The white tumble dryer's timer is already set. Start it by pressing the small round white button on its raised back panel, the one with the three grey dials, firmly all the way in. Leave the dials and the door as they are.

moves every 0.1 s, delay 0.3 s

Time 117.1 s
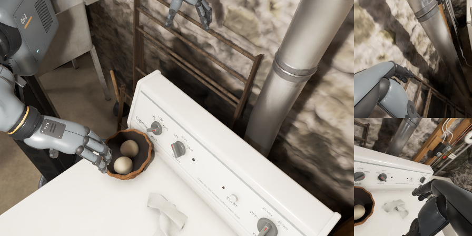C553 R443638329500600500600500495096t517487622i529606624m506607625r482607621e353651329 L504633438499600500400499505096t517513622i529394623m506393625r482393621e443588522

hold
Rt507504501i500503499m500501500
Rt537526501i501512494m500509498r500504499
Rt558556488i503527483m500525493r499513495
Rt551581468i504532476m500533487r497527485
Rt511588454i503524481m500530484r497530480
Rt483565462m500521484
Rt480531482m500509491
Rt488509497i500503497m500501499r500503497
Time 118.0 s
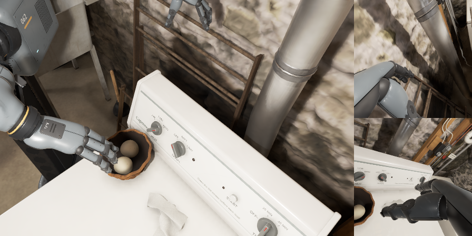C553 R443638329500600500600500495075t576538612i531628611m506631618r481621615e353651329 L504633438499600500400499506096t517513622i529394623m506393625r482393621e443588522

Rt495496508i499494506m500469519r501489509
Rt491489514i498485512m500416513r505446521
Rt482483516i497473519m500397472r509405497
Rt477482511m500426445r507413455
Rt483488505i499487507r503451443
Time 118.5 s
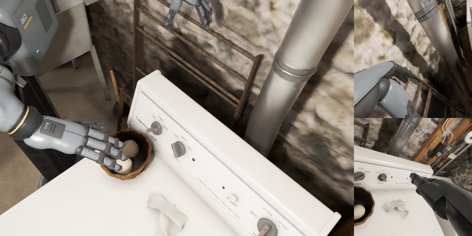C553 R443638329500600500600500495026t562599578i533639601m506643611r479640602e353651329 L504633438499600500400499506096t517513622i529394623m506393625r482393621e443588522

Rt490495500i499493503
Rt497497501m500500493r500499488
Rt498498501i500498501m500501495r500501494
R505504497502501500500m500501496
R513511492505502499500
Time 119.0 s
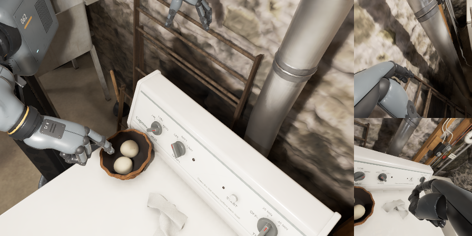C553 R443638329500600500600500495000t537579594i530612620m506539570r487536565e353651329 L504633438499600500400499506096t517513622i529394623m506393625r482393621e443588522

R523519487509504497500
R532526483513506497500
R537529480514506497500
R538529480514506496500
R538530482515507496500
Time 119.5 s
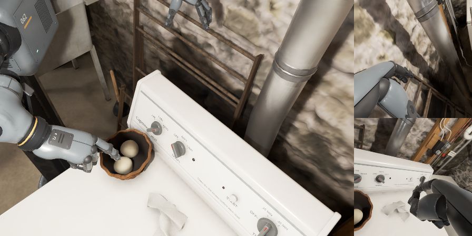C553 R449642326502600507600499492000t535577594i530610621m506540565r487537560e355652329 L504633438499600500400499505096t517513622i529394623m506393625r482393621e443588522

R538530483515507496500
R538530485514507496500
R539530487514507495500
R541530489514507495500
R542530492514507496500
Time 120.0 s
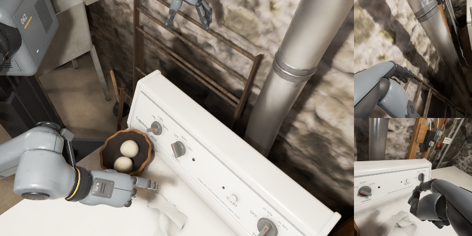C553 R470658317509594534598498480000t535577594i530610621m506540565r487537560e365655330 L504633438499600500400499505096t517513622i529394623m506393625r482393621e443588522

R542531497514507496500
R542530502514507496500
R539527508513507496500
R534522512512506497500
R526517514509505498500
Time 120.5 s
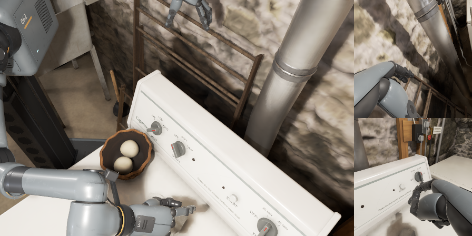C553 R492674312520580556595500467000t535577594i530610621m506540565r487537560e382660333 L504633438499600500400499505096t517513622i529394623m506393625r482393621e443588522

R518511513506503498500
R510506509504502498500
hold
hold
hold
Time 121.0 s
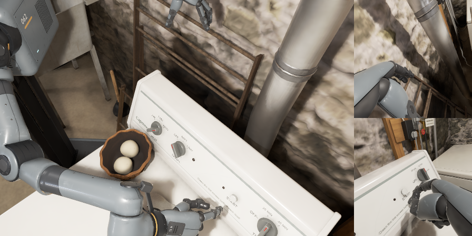C553 R509685318528567569591503459000t535577594i530610621m506540565r487537560e395663340 L504633438499600500400499505096t517513622i529394623m506393625r482393621e443588522

hold
R506503505
R512506510
R514507512
R513507511
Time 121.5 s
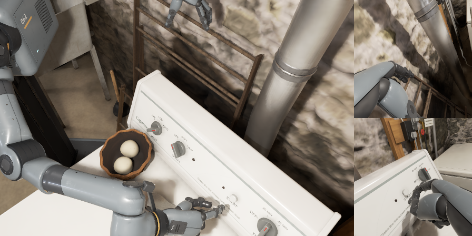C553 R509686319530565570591503459000t535577594i530610621m506540565r487537560e395664341 L504633438499600500400499505096t517513622i529394623m506393625r482393621e443588522

R511506510
R508505508
R506503506
R505503505
R504503505
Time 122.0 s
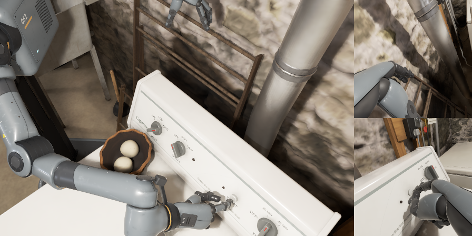C553 R516689325530565570591503459000t535577594i530610621m506540565r487537560e400665344 L504633438499600500400499505096t517513622i529394623m506393625r482393621e443588522

R504503505
R504503505i500501499
R505503505i500502499
R504503506
hold
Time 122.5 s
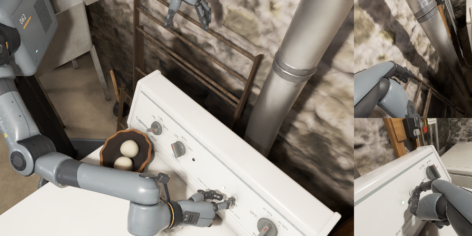C553 R518690326531565569591502458000t535577594i529609621m506540565r487537560e401665345 L503632438499600500400499506096t517513622i529394623m506393625r482393621e443588521

R504503506
Ri500503499
hold
R503502505
R497499500i500504499
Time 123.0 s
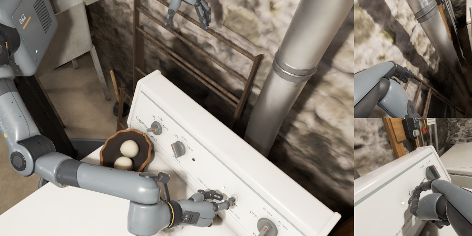C553 R518690326532565569590501457000t535577594i529608621m506540565r487537560e401665345 L503632438499600500400499505096t517513622i529394623m506393625r482393621e443588522

R490493493
R481485483i500503499
R473478476
R469474472i500499500
R471472474i500498501
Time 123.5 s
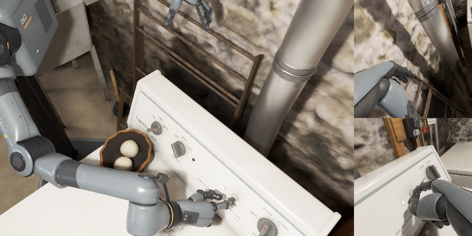C553 R517689326530565569591502458000t535577594i530611620m506540565r487537560e400665344 L504633439499600500400499505096t517513622i529394623m506393625r482393621e443588522

R476471479i500498501
R481470483
R487475488
R491481493
R496490498
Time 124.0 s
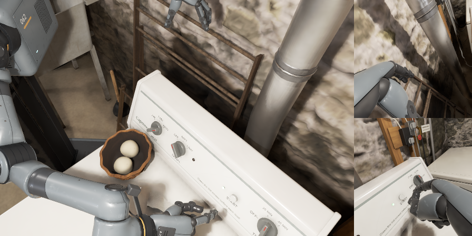C553 R502675312530565569591502458000t535577594i530611620m506540565r487537560e391661337 L504632438499600500400499506096t517513622i529394623m506393625r482393621e443588521

hold
hold
hold
R500500500
hold
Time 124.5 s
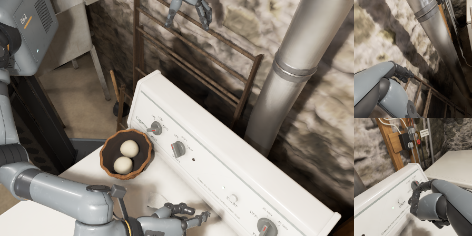C553 R498667308530565570591503458000t535577594i530610621m506540565r487537560e389658334 L504633438499600500400499506096t517513622i529394623m506393625r482393621e443588522

hold
hold
hold
hold
hold
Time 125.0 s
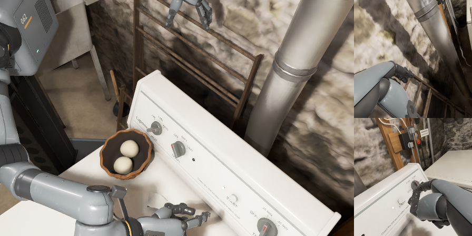C553 R498667308530565570591503459000t535577594i530610621m506540565r487537560e389658334 L504633438499600500400499505096t517513622i529394623m506393625r482393621e443588522

hold
hold
hold
hold
hold
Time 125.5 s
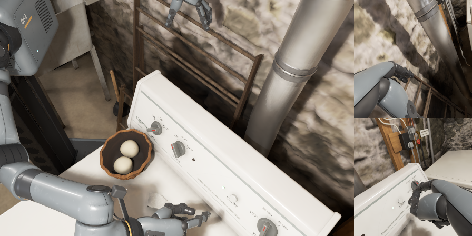C553 R498667308530565570591503459000t535577594i530610621m506540565r487537560e389658334 L504633438499600500400499505096t517513622i529394623m506393625r482393621e443588522

hold
hold
hold
hold
hold
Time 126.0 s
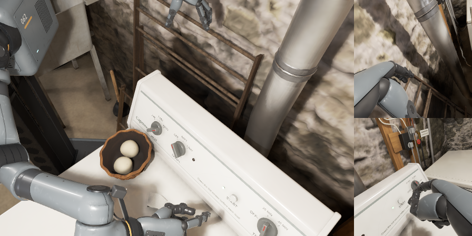C553 R498667308530565570591503459000t535577594i530610621m506540565r487537560e389658334 L504633438499600500400499505096t517513622i529394623m506393625r482393621e443588522

hold
hold
hold
hold
hold
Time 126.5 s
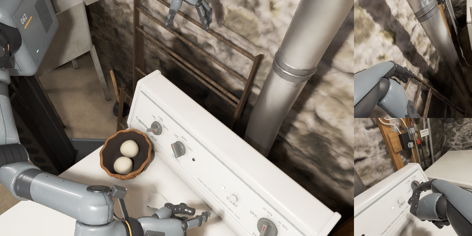C553 R498667308530565570591503459000t535577594i530610621m506540565r487537560e389658334 L504633438499600500400499505096t517513622i529394623m506393625r482393621e443588522

hold
hold
hold
hold
hold
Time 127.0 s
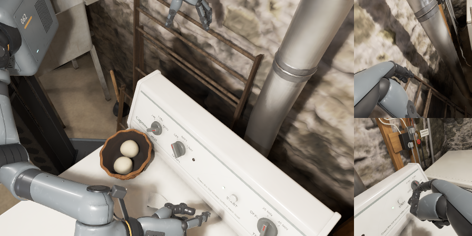C553 R498667308530565570591503459000t535577594i530610621m506540565r487537560e389658334 L504633438499600500400499505096t517513622i529394623m506393625r482393621e443588522

done
